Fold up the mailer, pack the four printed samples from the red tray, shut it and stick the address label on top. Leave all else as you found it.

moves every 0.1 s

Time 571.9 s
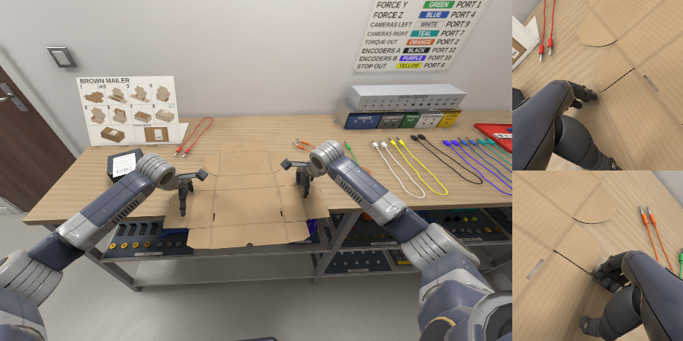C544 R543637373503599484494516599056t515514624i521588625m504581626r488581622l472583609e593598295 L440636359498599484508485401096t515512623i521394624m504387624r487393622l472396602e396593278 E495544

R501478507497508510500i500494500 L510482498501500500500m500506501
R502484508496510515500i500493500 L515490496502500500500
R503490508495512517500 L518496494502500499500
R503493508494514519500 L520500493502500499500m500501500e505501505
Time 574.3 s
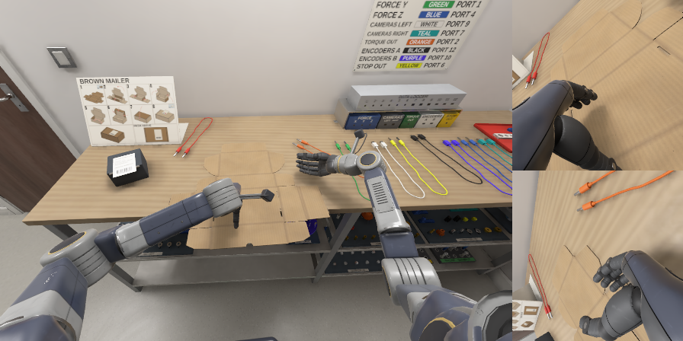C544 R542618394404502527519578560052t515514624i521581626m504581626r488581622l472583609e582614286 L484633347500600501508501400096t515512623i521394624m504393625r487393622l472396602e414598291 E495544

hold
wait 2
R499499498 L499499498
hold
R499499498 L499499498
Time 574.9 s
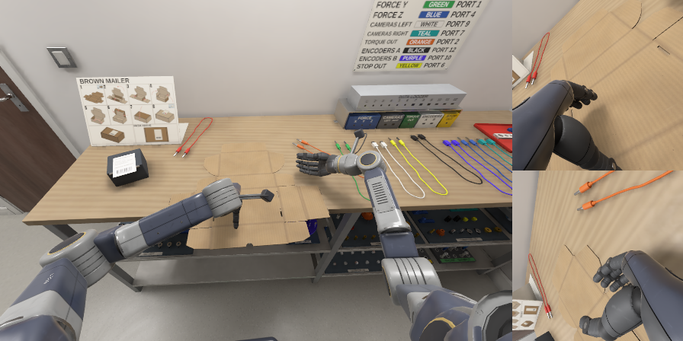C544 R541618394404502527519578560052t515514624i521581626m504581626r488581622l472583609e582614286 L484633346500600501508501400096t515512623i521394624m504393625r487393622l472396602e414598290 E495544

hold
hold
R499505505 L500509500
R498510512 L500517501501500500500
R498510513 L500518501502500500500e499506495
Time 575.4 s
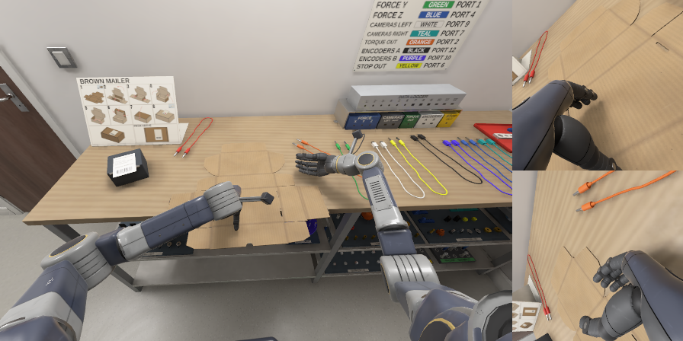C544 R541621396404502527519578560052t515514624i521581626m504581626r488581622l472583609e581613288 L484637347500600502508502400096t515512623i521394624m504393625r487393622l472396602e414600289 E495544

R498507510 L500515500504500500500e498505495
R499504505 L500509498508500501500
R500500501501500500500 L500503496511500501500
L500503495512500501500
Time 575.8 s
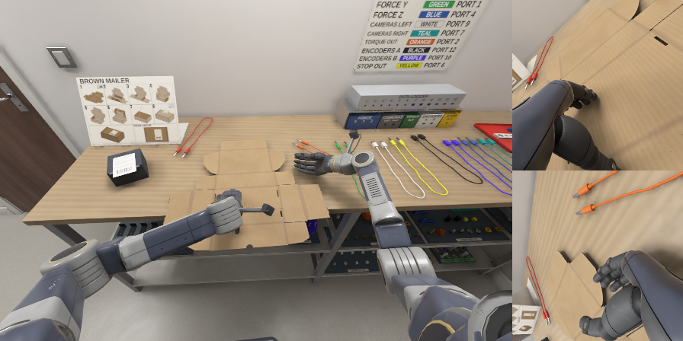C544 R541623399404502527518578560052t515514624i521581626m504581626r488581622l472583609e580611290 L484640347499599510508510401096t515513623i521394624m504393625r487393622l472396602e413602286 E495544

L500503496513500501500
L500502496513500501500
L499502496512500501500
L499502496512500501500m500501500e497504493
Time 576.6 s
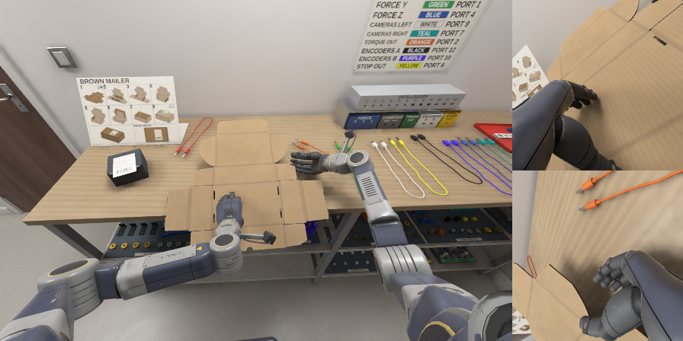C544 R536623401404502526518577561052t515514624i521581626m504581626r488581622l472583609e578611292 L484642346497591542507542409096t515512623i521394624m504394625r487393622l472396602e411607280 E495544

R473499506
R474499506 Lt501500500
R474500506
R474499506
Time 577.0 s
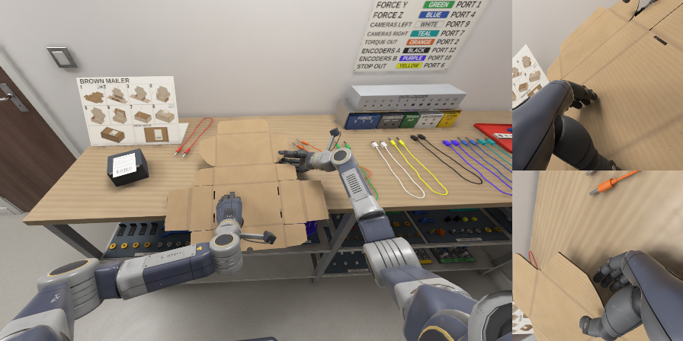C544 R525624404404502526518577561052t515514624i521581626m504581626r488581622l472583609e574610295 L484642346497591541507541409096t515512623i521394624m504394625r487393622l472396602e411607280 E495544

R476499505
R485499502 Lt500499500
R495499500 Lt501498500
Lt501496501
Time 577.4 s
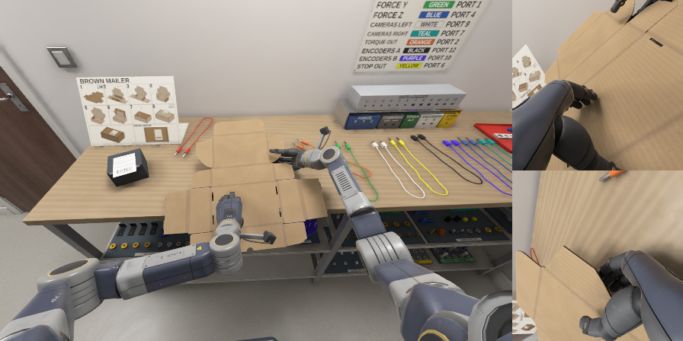C544 R518623406404502526518577561052t515514624i521581626m504581626r488581622l473583609e571609297 L484642346497591541507541409096t515512622i521394624m504394625r487393622l472396602e411607280 E495544

Lt501496501
Rt500503500i500497500m500496500r500497500l500497500 L500500500500500500500t501496501
R499499498500499500500t500505500i500495500m500494500r500495500l500495500 L499500501495500500500
R500498498501499500500i500495500r500495500l500495500 L499500502490500499500
R500498498502499500500t500504500i500494500m500494500r500495500l500495500 L499500503487500499500
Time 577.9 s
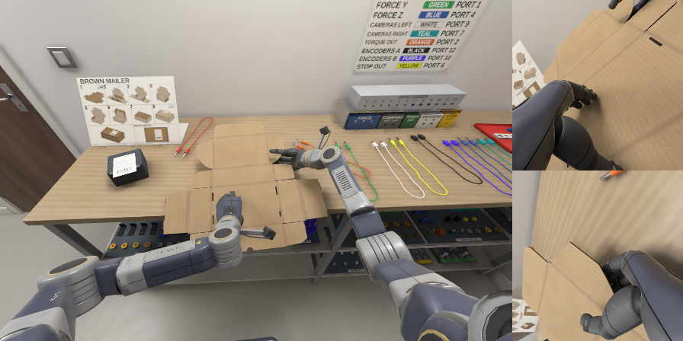C544 R518623406403502525518577561043t515517624i521576626m504576626r488577622l473578609e571609297 L484642346497594534507534406096t516510623i521394624m504394625r487393622l472396602e411607281 E495544

R500498498t500504500i500494500m500494500r500495500l500495500e503499500 L499501503487500499500
R500497498501500500500i500499500m500494500r500495500l500495500 L499502503487500499500m500500501
R500497498502499499500t500504500m500494500r500495500l500495500 L499504503486500499500
R499497498503499499500t500504500m500497499r500495500l500495500 L499505503485500499500e504491511
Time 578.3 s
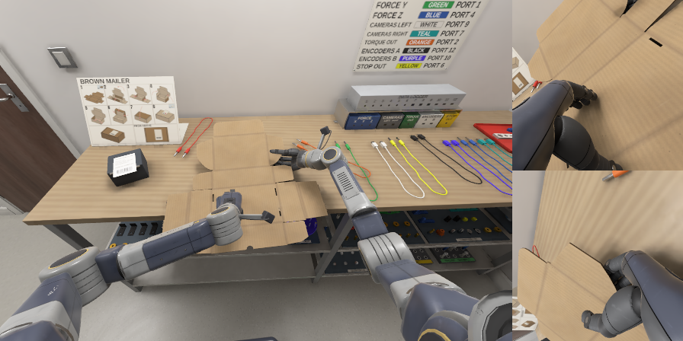C544 R518623405403502524517575563037t516521624i521575626m504571626r488571622l472572609e572609297 L484641347499599517508517402096t516509623i521394624m504394624r487393622l472396602e413604285 E495544

R499496497504498500500t499504500m500499499r500495500l500495500 L499506502486500499500e504491511
R500492494507496500500t499504500r500495500l500495500 L499507501489500499500t499501500m500499502
R501489491511495499500t500504500r500499500l500495500 Lt499503500
R501487488514494498500t500504500l501500500 Lm501498502
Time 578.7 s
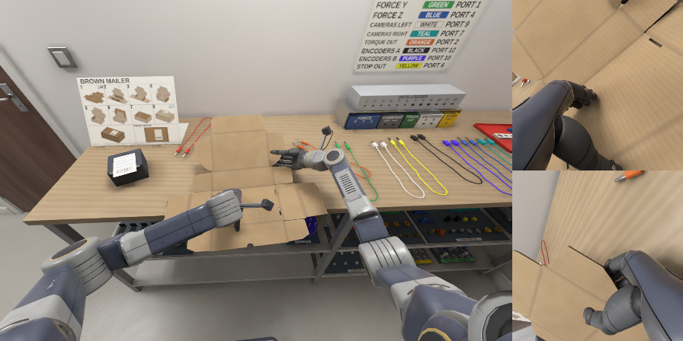C544 R518620403402501519514568572032t515526624i521575626m504571626r487568622l472567609e572611295 L484640348500600506508506400096t515510623i521394624m503395625r487393622l472396602e414601289 E495544

R501487486514492498500t500504500r500500499l501501500
R501487485514492497500t500504500 Lt500501499
R501488485515493497500t500504500m500499500
R501490485515493497500t500504500 Lm501497501
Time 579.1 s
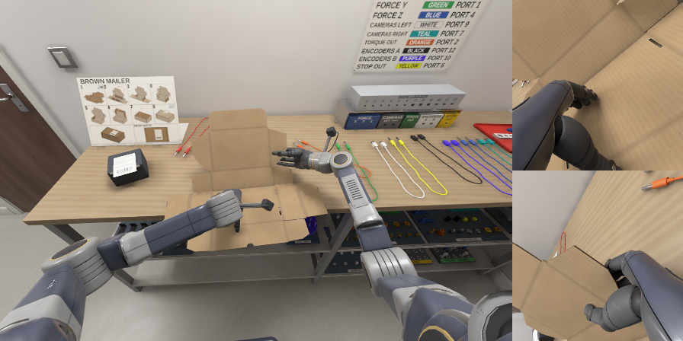C544 R519615396400502508508549587027t515531624i521575626m504571626r487570622l472568609e573615291 L484640348500600506508506400096t515512623i521394624m503395626r487393622l472396602e414601289 E495544

R501491484515493497500t500504500 Lt500499500
R501491484515494496500t500504500 Lt500498501
R501492483515494496500t500504500 Lt500497501m502497500
R501494483515494496500t500503500 Lt500497501
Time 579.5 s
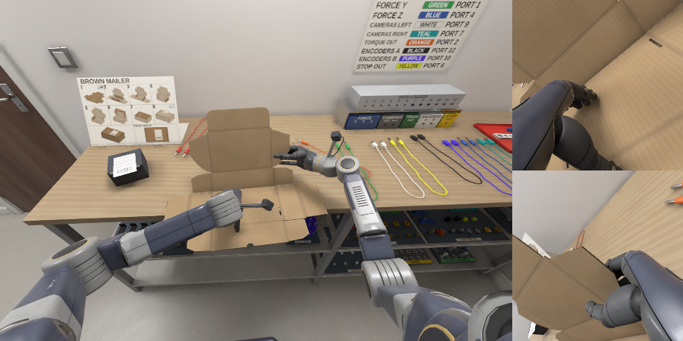C544 R519612390400506501502530595023t515535624i521575626m504571626r487570622l472568609e573618287 L484640348500600506508506400096t515511623i521394624m504394626r487393622l472396602e414601289 E495544

R501495484515494495500t500504500 Lm502497500
R500496489509496497500 Lt500497500
R500498496503499499500t500504500 L500507499m501497500
Rt500504500r500499500
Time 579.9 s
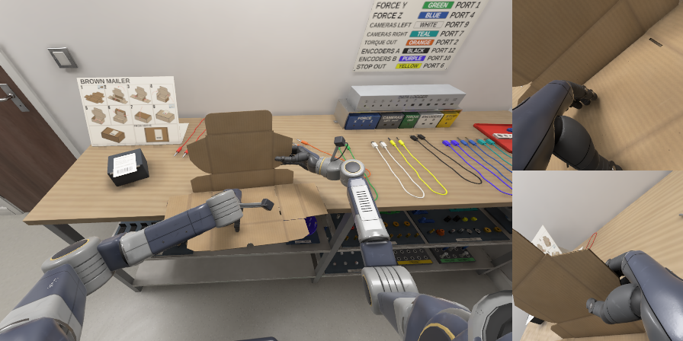C544 R520610384401512496497513599018t515540624i521575626m504571626r487570622l472568609e572620284 L484640348500600505508505400096t515510623i521394624m504393625r487393622l472396602e414601289 E495544

Rt500502500i500498500
R499500499t500504498i500495499m500497499r501498500 Lt500495503i500503501m501500501r500502500l500501501
R500499493505498498500t501511495i500491498m500495498r501497499 Lt500482502i500514501m500510500r500510500l500507504
R500499485512497496500t502519490i500488497m500492497r501496499e502505490 Li500515501m500512500r500512500l500508504
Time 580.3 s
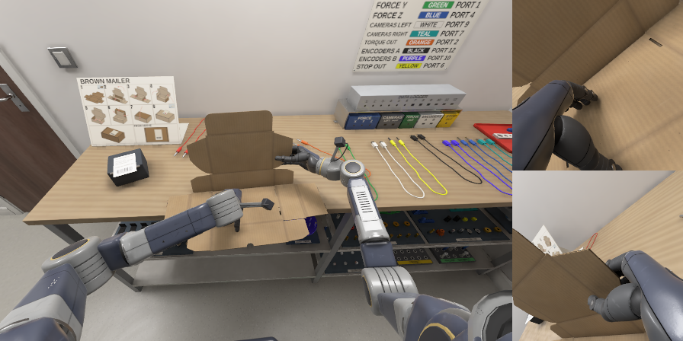C544 R520610383401513495496510599009t516546623i521571625m504570625r488569622l472568609e572620283 L484640348500600505508505400096t515508624i521400626m504394625r488397622l472398603e414601289 E495544

R501499481516496495500t502520490i500487497m500492498r500496499l500499500 Lt500485501i500512500m500513501r500512500l501508504
R501500480517496494500t502513493l500499500 Lt500487500i500513500m500514501r500512500l501509504
R501502480517496494500r500497499 Lt500493500m500514501r500512500l500508503
R501503480517496495500m501494498r500496499l500499500 Lt501493500i500506500m501514501r500505500l500509502
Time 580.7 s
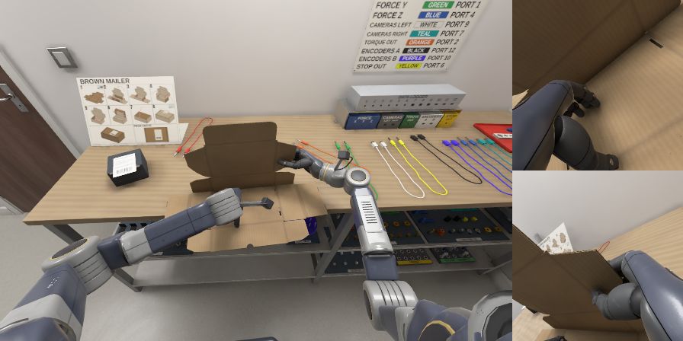C544 R520610375403523494491485598000t516554619i521567624m504567625r488567621l472567609e572624277 L484640348500600504508504400076t514498624i521412625m503403625r488413622l473409609e414601289 E495544

R500504481516497495500i499490498l500499500 L499502494t501492500i500506500m501513500r500504500
R499504483514497495500t502512494 L499492489m501513501
R498504486511497496500i499490497m500494498 L497484483501503499500t501493500m500505500
R500503490509499497500i499488497r500498500l500499500 L492480477505507497500i500502500m499500500
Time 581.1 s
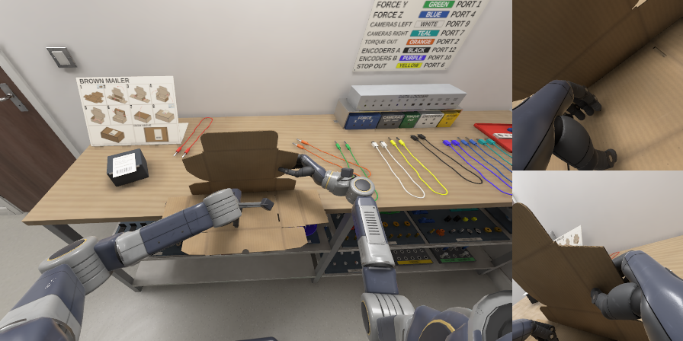C544 R521612368404529496486467593000t517554619i521568625m505565624r488564621l472566609e569626271 L484638345500600503507503400060t515491624i521417625m504416625r488417622l473415609e412601287 E495544

R500504491508499497500l500498500 L487484473508510495500t501487500i500507500m500502500e468504471
R499505492507499497500 L484490473510512494500t500498500i500501500m500501500e463504459
R499505493506499497500i500487496r500498500l500500499 L483494473511513494500t500502500i500498500m500502500e462504450
R499505493505499497500t500512494l500501500 L484494473511513494500m500501500e463500445
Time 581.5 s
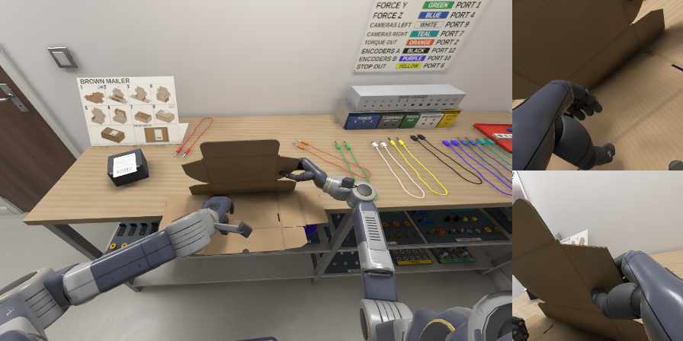C544 R521613365406534499483455588000t518554619i521568625m504565624r487563621l472564609e568628269 L478631333510598518489519402053t515486624i521419625m504417625r488417622l472415609e397603271 E495544

R499506492506499497500m500494498 L485496474511514494500e466493442
R499507491508499497500l500499500 L487499475511514494500e470487441
R499509490509500496500 L490504478510513493500
R499511489511500495500 L495509482510513493500
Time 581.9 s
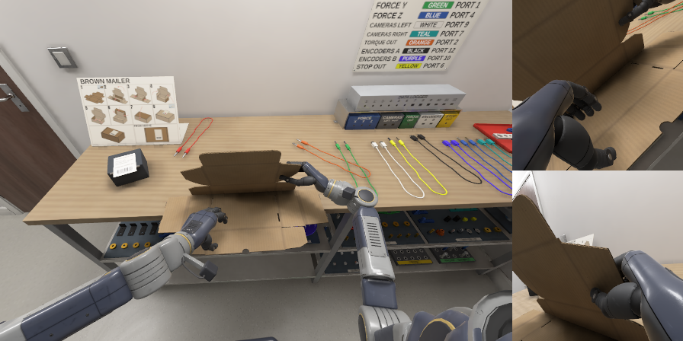C544 R522615362407537504481445581000t518555620i521568624m504565624r487562621l472564609e566629266 L473631323524592531473537411056t515489624i521418625m504418625r488417622l472415609e385599245 E495544

R499513488513500494500 L500515487511513493500
R499516487514500494500 L504520490511513494500
R499518487515500494500t498511494i499486496 L507521492509512494500
R499518488516499493500 L509519494507510495500
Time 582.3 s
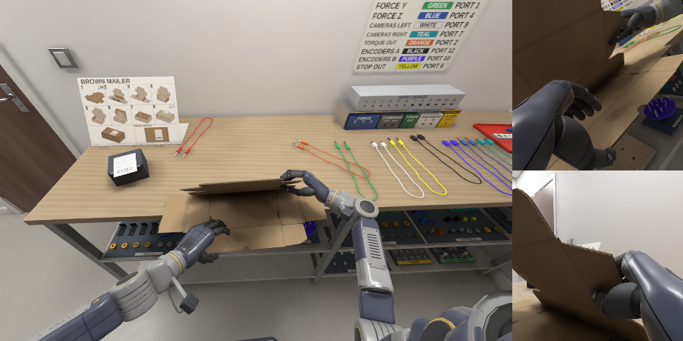C544 R522620356410542513476429566000t518554620i521568624m504566625r487563622l472564609e563631260 L475638319539584539461553425056t515489624i521418625m504418625r488417622l472415609e386600229 E495544

R500516488517499493500 L510515496505507497500
R501517489517499494500 L511510498503505498500
R501518490517498493500 L511507499
R500519490516498493500 L511506501
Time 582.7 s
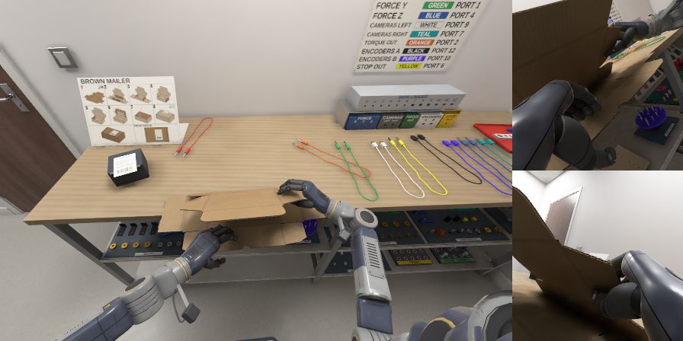C544 R522626352414545523468416544000t517553620i521568624m504566625r487563622l472564609e561632257 L480643318545580540457558431056t515489624i521418625m504418625r488417622l472415609e390605227 E495544

R500520490516498493500t498513492i499487497r501497499 L510505501
R500520490516498493500 L510504501
R499515493511498494500 L507503500
hold
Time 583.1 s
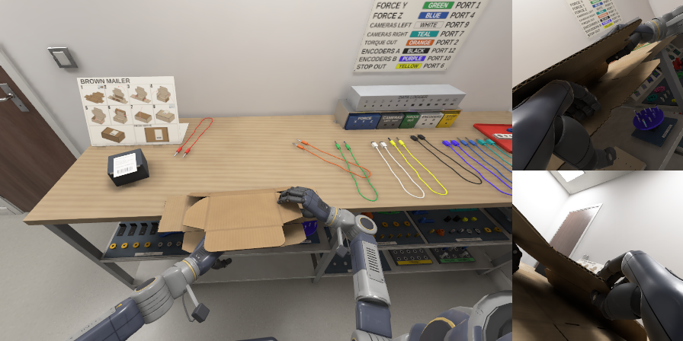C544 R523631348417545533461411523001t516552620i520568625m504568625r488564622l472564609e560632256 L484646318545580540457558431056t515489624i521418625m504417625r488417622l472415609e393609228 E495544

R498508498
R498508498 L501499500
hold
hold
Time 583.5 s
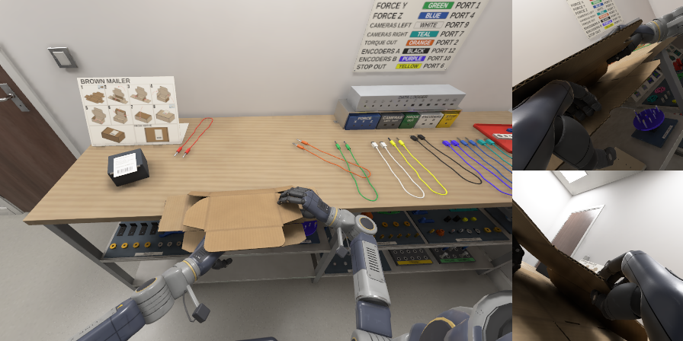C544 R523632348417545533460411522001t516552620i520569625m504568625r488564622l472564609e560632256 L484646318545580540458559431056t515489624i521418625m504417625r488417622l472415609e393609228 E495544

Lm500502500
hold
hold
hold
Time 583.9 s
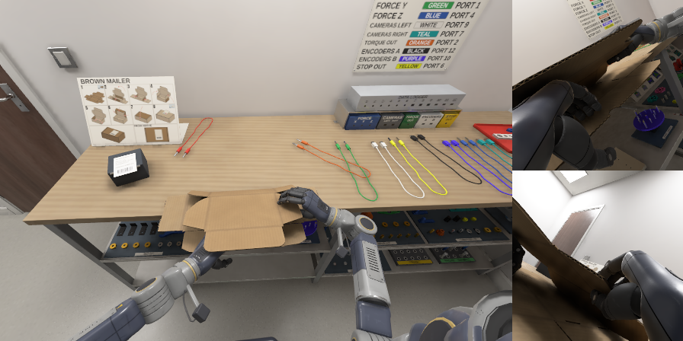C544 R523632348417545532460411522001t516552620i520569625m504568625r488563622l472564609e560632256 L484645319545580540458559431057t515489624i521418625m504417625r488417622l472415609e393609228 E495544

hold
hold
hold
hold
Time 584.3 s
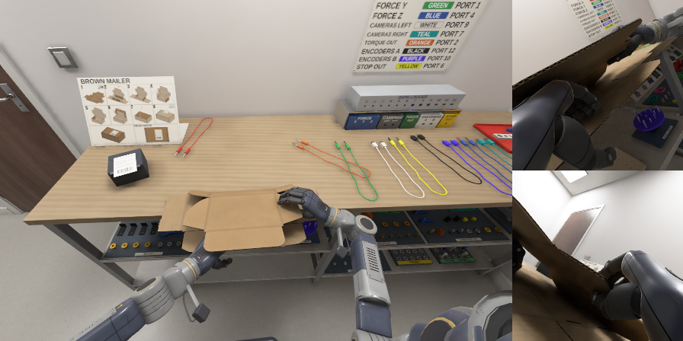C544 R523632348417545532460411522000t516552620i520568625m504567625r488563621l472564609e560632256 L484645319545580540458559431057t515489624i521418625m504417625r488417622l472415609e393609228 E495544

hold
hold
Lm500503500
R498506499499500499500
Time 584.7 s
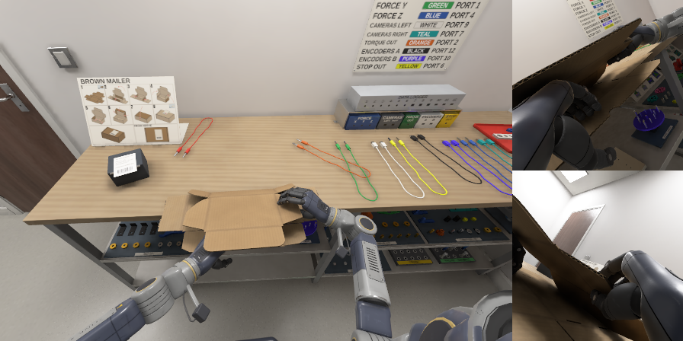C544 R523632348417546532460411522000t516552620i520568625m504567625r488563621l472564609e560632256 L484645319545580540458559431057t515489624i521418625m504417625r488417622l472415609e393609228 E495544

hold
hold
Lm501503500
hold
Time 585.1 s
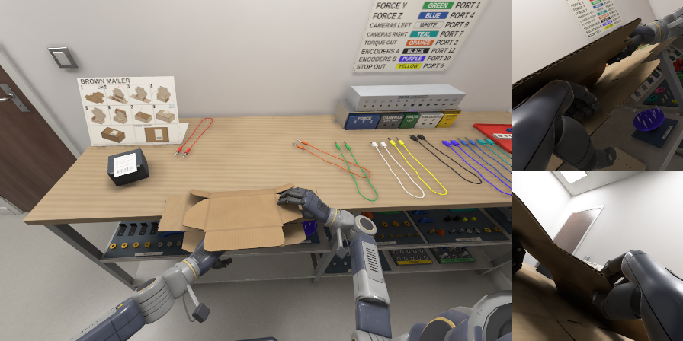C544 R523632348417545533460411522000t516553620i520568625m504567625r488563621l472564609e560632256 L484645319545580540458559431056t515489624i521418625m504417625r488417622l472415609e393609228 E495544

hold
R496499502491500501500t499512494i500488498 L508501499
R494491504483501504500t500505498i500495499m500497499r500499500 L516501499
R494487506481502505500t500500499i500502500m500501500r500501500 L519501498500499501500
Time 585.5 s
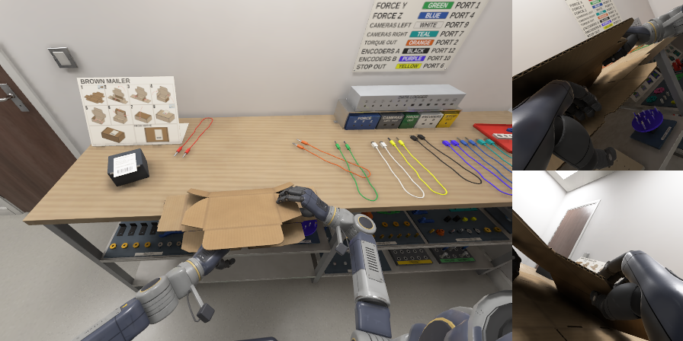C544 R522631349416546529462412529000t516551621i520567625m504566625r488563621l472564609e560632255 L486646319545580540458559431055t515489624i521418625m505419625r488417622l472415609e395611229 E495544

R494485506481502505500t500500499i500504500m500503500r500502500l500502500 L517501498
R494484505481502506500t500498499i500505500m500504500r500503500l500504500 L510500499m500500501
R495484506481502506500t500497500i500505500m500505500r500504500l500505500 Lm499498500
R496485509482502506500t499479503i500511501m500510501r500506500l500510500 L500500499
